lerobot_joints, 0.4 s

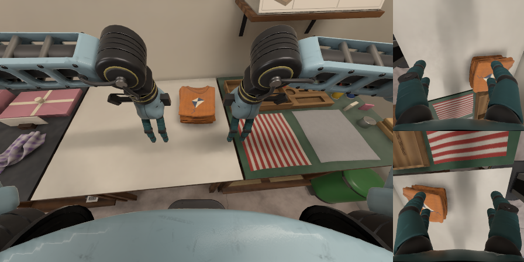R joints 107 47 -89 131 -86 91 84, 379 -118 188, 25 0 -97, -97 -1 -25, 112, tips 18 -66 131, 19 66 131, -19 66 131, -19 -66 131. L joints 116 46 -97 131 -83 86 85, 378 112 188, 25 0 -97, 97 1 24, 112, tips 19 66 131, 19 -66 131, -19 -66 131, -19 66 131. Torso joints 628. Base. Head 0 57. Camera 123 0 514, 54 0 -84, 0 -100 0
{"right_j1.pos": 107.4, "right_j2.pos": 47.3, "right_j3.pos": -88.5, "right_j4.pos": 131.3, "right_j5.pos": -86.1, "right_j6.pos": 91.2, "right_j7.pos": 83.5, "right_grip.pos": 100, "right_thumb_x.pos": 18.5, "right_thumb_y.pos": -66.2, "right_thumb_z.pos": 130.8, "right_index_x.pos": 18.6, "right_index_y.pos": 66.0, "right_index_z.pos": 131.3, "right_middle_x.pos": -18.6, "right_middle_y.pos": 65.9, "right_middle_z.pos": 130.9, "right_ring_x.pos": -18.6, "right_ring_y.pos": -65.9, "right_ring_z.pos": 131.2, "left_j1.pos": 115.8, "left_j2.pos": 45.6, "left_j3.pos": -96.5, "left_j4.pos": 130.9, "left_j5.pos": -82.8, "left_j6.pos": 85.9, "left_j7.pos": 85.2, "left_grip.pos": 100, "left_thumb_x.pos": 18.7, "left_thumb_y.pos": 66.0, "left_thumb_z.pos": 131.1, "left_index_x.pos": 18.6, "left_index_y.pos": -66.3, "left_index_z.pos": 131.0, "left_middle_x.pos": -18.6, "left_middle_y.pos": -66.0, "left_middle_z.pos": 131.0, "left_ring_x.pos": -18.6, "left_ring_y.pos": 66.0, "left_ring_z.pos": 131.0, "t1.pos": 627.7, "forward.pos": 0.0, "left.pos": 0.0, "turn_left.pos": 0.0, "pan.pos": 0.0, "tilt.pos": 57.2}

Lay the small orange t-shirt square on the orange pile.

{"right_j1.pos": 108.1, "right_j2.pos": 49.6, "right_j3.pos": -86.9, "right_j4.pos": 129.3, "right_j5.pos": -80.3, "right_j6.pos": 94.0, "right_j7.pos": 79.4, "right_grip.pos": 100, "right_thumb_x.pos": 18.5, "right_thumb_y.pos": -66.3, "right_thumb_z.pos": 130.8, "right_index_x.pos": 18.6, "right_index_y.pos": 65.9, "right_index_z.pos": 131.3, "right_middle_x.pos": -18.6, "right_middle_y.pos": 65.6, "right_middle_z.pos": 131.4, "right_ring_x.pos": -18.6, "right_ring_y.pos": -65.8, "right_ring_z.pos": 131.3, "left_j1.pos": 116.5, "left_j2.pos": 48.2, "left_j3.pos": -95.0, "left_j4.pos": 129.0, "left_j5.pos": -77.1, "left_j6.pos": 89.2, "left_j7.pos": 80.9, "left_grip.pos": 100, "left_thumb_x.pos": 18.7, "left_thumb_y.pos": 66.0, "left_thumb_z.pos": 131.1, "left_index_x.pos": 18.6, "left_index_y.pos": -65.8, "left_index_z.pos": 131.5, "left_middle_x.pos": -18.6, "left_middle_y.pos": -65.6, "left_middle_z.pos": 131.4, "left_ring_x.pos": -18.6, "left_ring_y.pos": 65.6, "left_ring_z.pos": 131.5, "t1.pos": 627.7, "forward.pos": 0.0, "left.pos": -0.2, "turn_left.pos": 0.0, "pan.pos": 0.0, "tilt.pos": 57.2}
